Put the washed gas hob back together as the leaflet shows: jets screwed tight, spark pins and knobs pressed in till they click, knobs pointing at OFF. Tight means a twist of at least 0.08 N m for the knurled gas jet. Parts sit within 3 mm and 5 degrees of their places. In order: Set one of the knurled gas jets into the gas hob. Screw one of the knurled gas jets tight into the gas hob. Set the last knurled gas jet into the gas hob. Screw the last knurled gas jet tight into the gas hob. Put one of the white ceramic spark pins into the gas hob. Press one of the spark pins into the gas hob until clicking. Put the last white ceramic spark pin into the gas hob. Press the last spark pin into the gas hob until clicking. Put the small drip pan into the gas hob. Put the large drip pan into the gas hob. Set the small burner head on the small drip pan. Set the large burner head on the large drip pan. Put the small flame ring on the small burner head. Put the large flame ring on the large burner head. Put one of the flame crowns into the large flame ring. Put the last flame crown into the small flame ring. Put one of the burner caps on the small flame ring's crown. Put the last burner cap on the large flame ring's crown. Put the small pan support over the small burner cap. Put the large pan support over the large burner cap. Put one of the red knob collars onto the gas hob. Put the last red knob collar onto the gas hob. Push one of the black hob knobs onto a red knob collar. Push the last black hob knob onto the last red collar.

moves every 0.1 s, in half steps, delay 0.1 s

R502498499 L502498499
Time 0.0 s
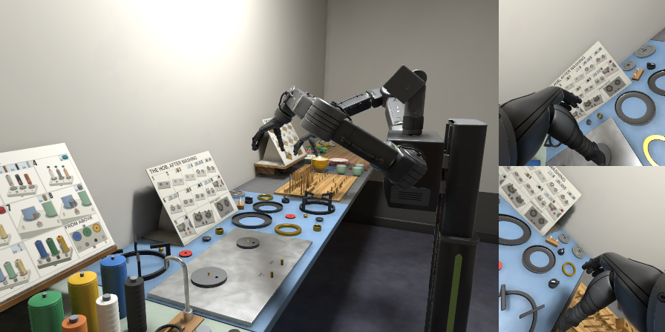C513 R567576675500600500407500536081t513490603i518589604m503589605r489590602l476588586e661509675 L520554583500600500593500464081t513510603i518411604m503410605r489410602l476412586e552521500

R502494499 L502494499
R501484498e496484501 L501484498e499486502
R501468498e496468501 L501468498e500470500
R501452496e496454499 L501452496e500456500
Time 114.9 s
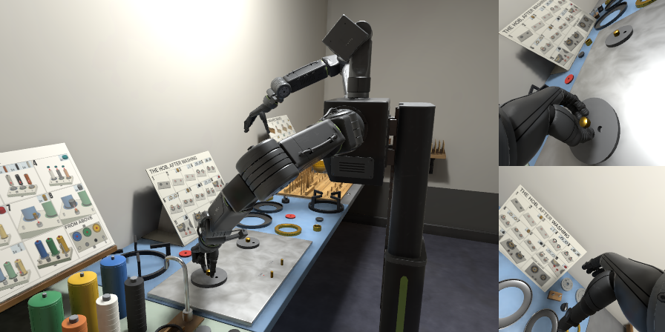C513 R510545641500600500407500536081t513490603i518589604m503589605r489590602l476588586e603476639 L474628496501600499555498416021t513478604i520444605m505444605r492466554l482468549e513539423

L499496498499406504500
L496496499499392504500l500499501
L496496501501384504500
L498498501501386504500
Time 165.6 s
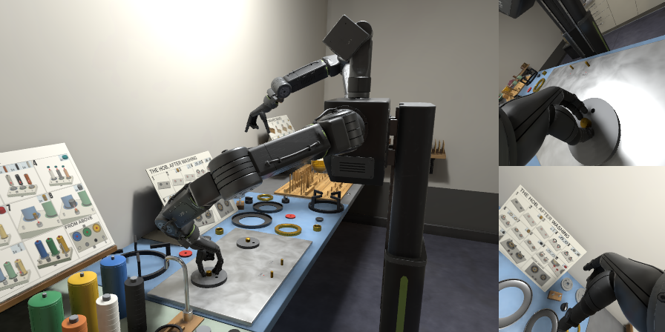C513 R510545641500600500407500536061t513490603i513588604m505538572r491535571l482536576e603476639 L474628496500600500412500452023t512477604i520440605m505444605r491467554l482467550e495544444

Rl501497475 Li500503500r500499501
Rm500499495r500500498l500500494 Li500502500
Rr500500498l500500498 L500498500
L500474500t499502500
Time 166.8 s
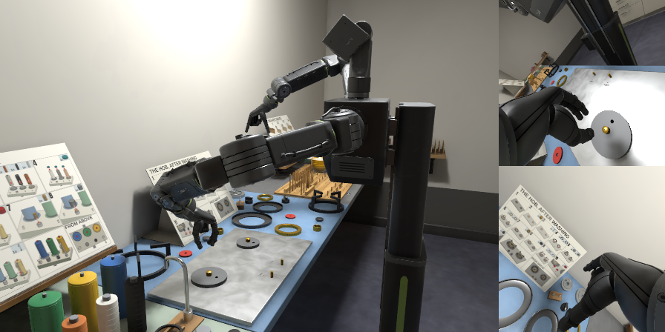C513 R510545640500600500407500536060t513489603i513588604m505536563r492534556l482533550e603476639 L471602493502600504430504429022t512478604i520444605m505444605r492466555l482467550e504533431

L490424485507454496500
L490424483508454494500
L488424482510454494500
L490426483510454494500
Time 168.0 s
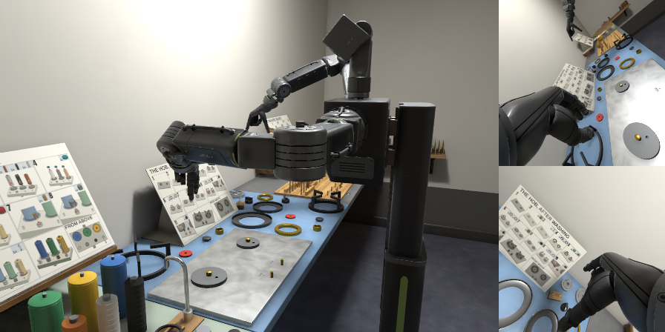C513 R510545640500600500407500536060t513489603i513588604m505536563r492534556l482533550e603476639 L465566485498598519505519402022t513478604i520444605m505444605r492466555l482467550e525527414

L492440485509454505500
L492442485509454505500
L492442485507454504500
L492442485507456504500
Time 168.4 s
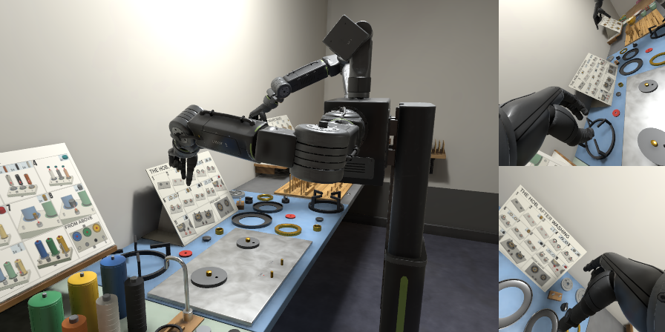C513 R510545640500600500407500536060t513489603i513588604m505536563r492534556l482533550e603476639 L462554482488597522535525410022t513478604i520444605m505444605r492466555l482467550e535527410

L493442486507456504500e527504491
L492444485509454505500e523506492
L492444485509454505500e519504493
L492442485509454505500e514500493
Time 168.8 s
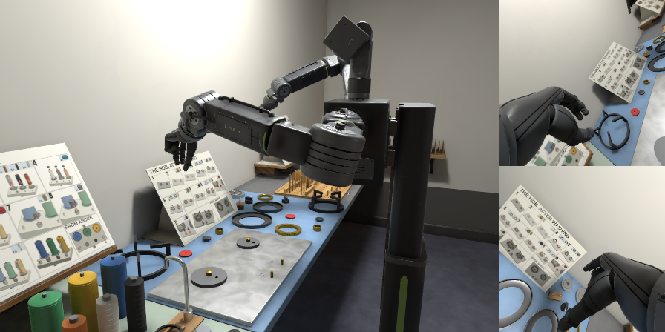C513 R510545640500600500407500536060t513489603i513588604m505536563r492534556l482533550e603476638 L460545480481596522556529422022t513478604i520444605m505444605r492466555l482467550e538527409

L493446488507456504500e509498496
L494464490507462504500e507498496
L496484493505470503500e507500496
L497498495e505500497
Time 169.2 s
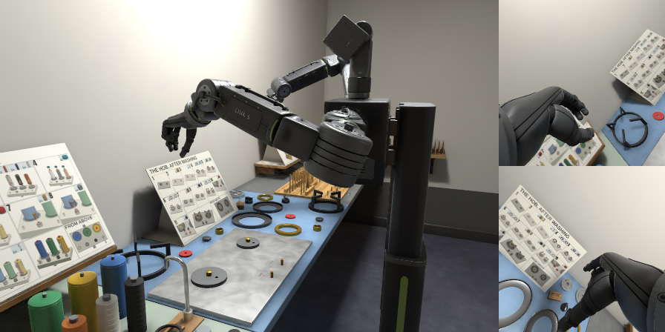C513 R510545640500600500407500536060t513489603i513588604m505536563r492534556l482533550e603476639 L458537478473594521573534440022t513478604i520444605m505444605r492466555l482467550e540527409

L501500498502492501500e502500499
L502500499e500500500
L502500499500500500500e498500499
Le498500499
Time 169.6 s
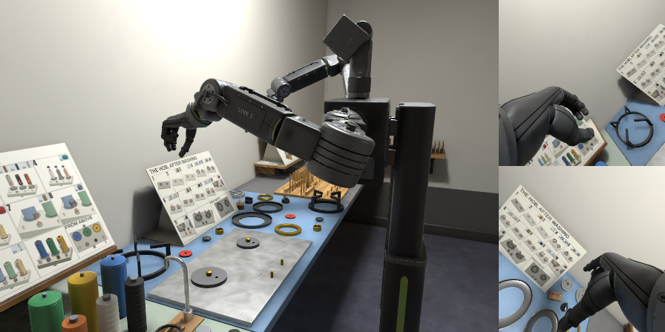C513 R510545640500600500407500536060t513489603i513588604m505536563r492534556l482533550e603476639 L458537477472594520576535445022t513478604i520444605m505444605r492466555l482467550e541527409

L502498501
B500501500
B501509500
B502523500
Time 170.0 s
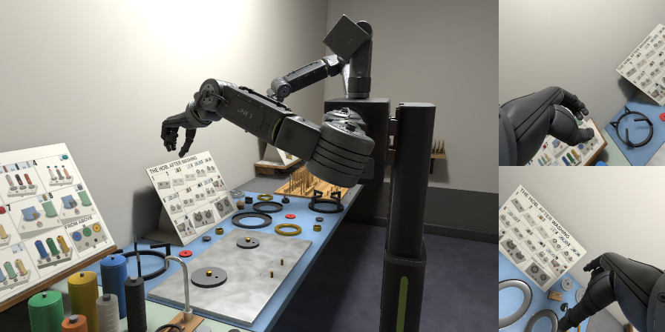C513 R510545640500600500407500536060t513489603i513588604m505536563r492534556l482533550e602476637 L458536477472594520576535445022t513478604i520444605m505444605r492466555l482467550e541527407

B504536500
B504541500
B504537500
B503525500
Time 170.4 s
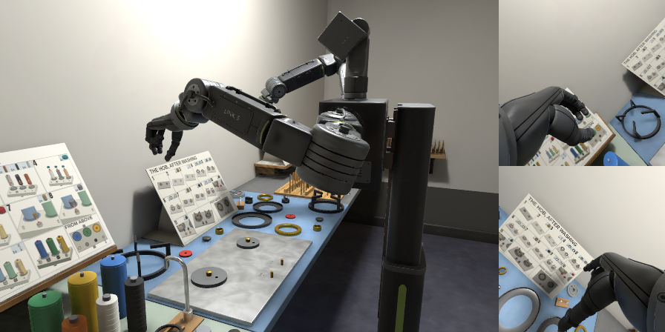C513 R503545626500600500407500536060t513489603i513588604m505536563r492534556l482533550e597475627 L450537463472594520576535445022t513478604i520444605m505444605r492466555l482467550e535527397

hold
hold
hold
hold
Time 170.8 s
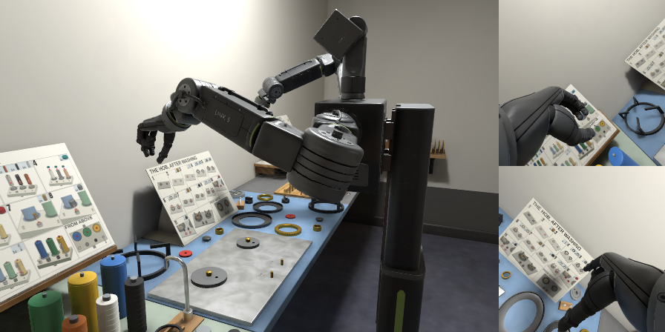C513 R502545624500600499407500536060t513489603i513588604m505536563r492534556l482533550e595476622 L449536461471594520575535444022t513478604i520444605m505444605r492466555l482467550e532527391

hold
hold
hold
hold
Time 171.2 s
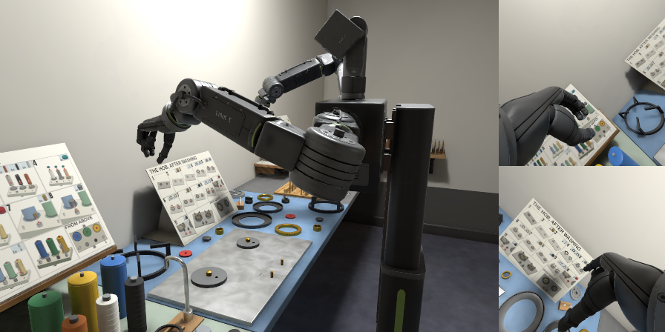C513 R501545623500600500407500536060t513489603i513588604m505536563r492534556l482533550e594476621 L449537459472594521576535445022t513478604i520444605m505444605r492466555l482467550e532527391

L507496506
hold
hold
hold
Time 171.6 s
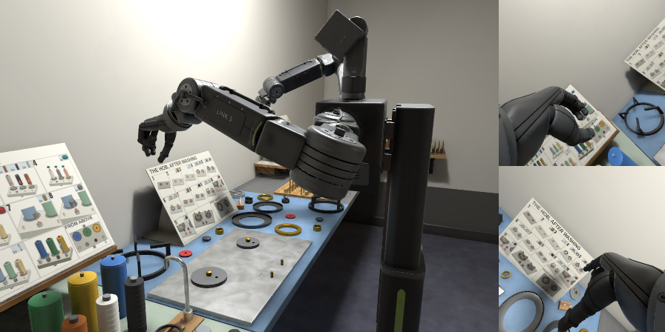C513 R501545623500600500407500536060t513489603i513588604m505536563r492534556l482533550e594476621 L449537460472594520576535445022t513478604i520444605m505444605r492466555l482467550e532527391

hold
Re504518516
Re507534527
R512508503500498500500t500505501i500495501e516544533
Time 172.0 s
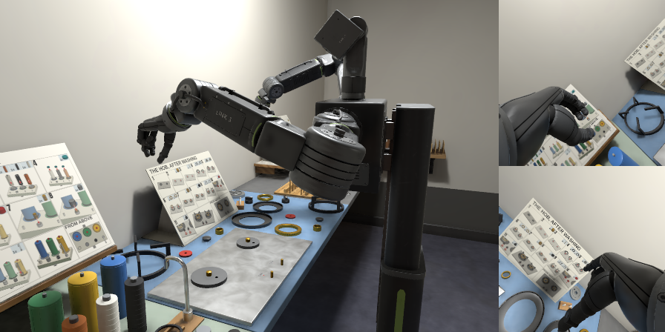C513 R501545623500600500407500536060t513489603i513588604m505536563r492534556l482533550e595478624 L449537460472594520576535445022t513478604i520444605m505444605r492466555l482467550e532527391

R531524508500496500500t500509500i500490496
R555544513500492500500t500511496i500488491
R576564518500488500500t500513489i500491488
R583580522500484500500t500512487i500491489e579574523
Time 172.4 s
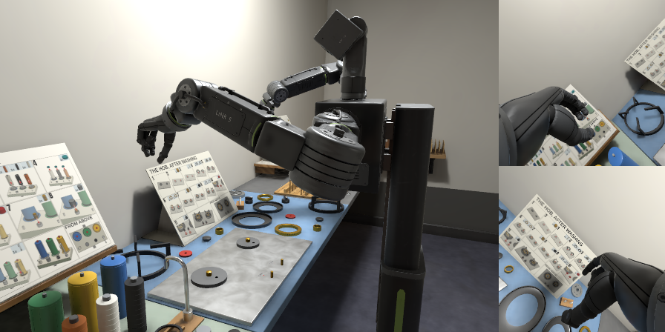C513 R509551625500600500405500532040t513502600i513573597m505536563r492534556l482533550e604488629 L449537460472594520576535445022t513478604i520444605m505444605r492466555l482467550e532527391

R577594531500482500500t501511490i501490494e567564514
R559602541500482500500t501511495i501489497e541546509
R535608553501482498500t501510498i501490499e516546517
R510606563501482498500t501511500i501495500
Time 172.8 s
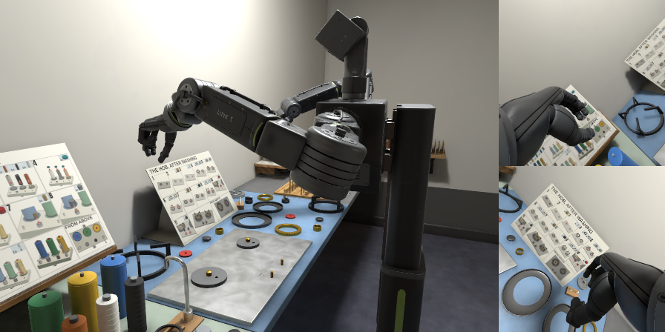C513 R520569632499600499402499521020t514516590i514561591m505536563r492534556l482533550e613498632 L449537460472594520576535445022t513478604i520444605m505444605r492466555l482467550e532527391

R486602569502484499500i500495500
R464592573502486501500t499498500i500498499r500500499
R451582574502490501500t499501498i501492497m500500498r500500498l500500498e486722527
R446574577502492501500t500498500i500498501m500501500r500500499l500500499e472754505
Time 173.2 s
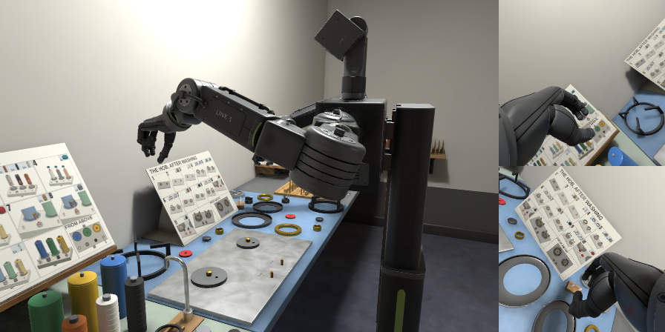C513 R516585643500600500401500512013t514521591i514557591m505536562r492534556l482533550e610512637 L449537460472594520576535445022t513478604i520444605m505444605r492466555l482467550e532527391

R438572574502494501500t501502500i500500501l500500501
R427572571502492501500t501504500i501497500m500500501l500500501
R420572567502490501500t500500501i500501500r500500501
R420572567502490501500t499500500
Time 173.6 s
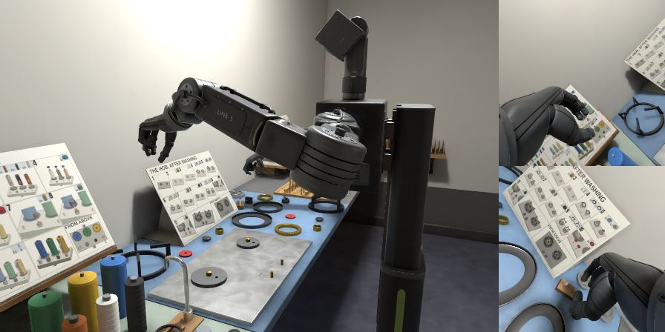C513 R503600658500600499400500506008t515524590i515553591m505536562r492534555l482533550e596556635 L449537460472594520576535445022t513478604i520444605m505444605r492466555l482467550e532527391

R426576565502492501500t499500500
R439580556502494501500t500501500
R461578537
R480566520504498501500
